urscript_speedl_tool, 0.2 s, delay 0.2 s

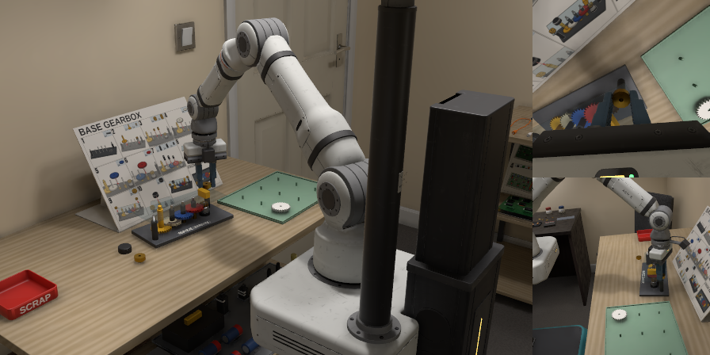R -171 662 1599, 0 100 0, 93 0 36, 25. Base. Camera 1511, 0 37 93, 100 0 0

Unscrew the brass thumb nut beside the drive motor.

speedl(in_tool([0.003, -0.001, -0.001, -0.01, 0.00, -2.19]), a=5)
rq_move(255)
set_base([0.000, 0.000, 0.00])
